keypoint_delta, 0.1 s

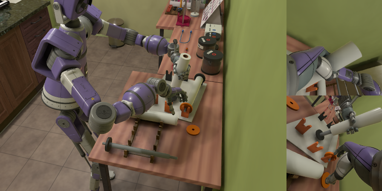R 165 831 927, 37 92 -15, 50 -6 86, 83, tips 15 -2 124, 21 96 125, 4 96 125, -13 96 122. L 176 725 1058, -45 0 -89, -87 -22 44, 15, tips 15 -31 122, 21 -65 124, 5 -57 122, -13 -62 119. Base. Camera 954, 0 64 77, 100 1 0

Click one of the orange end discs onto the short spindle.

R548507470460510515467515511t500500500i500500500m500499500r500500500 L486519510521503490496495504t503480494i499517494m500501500r500503499
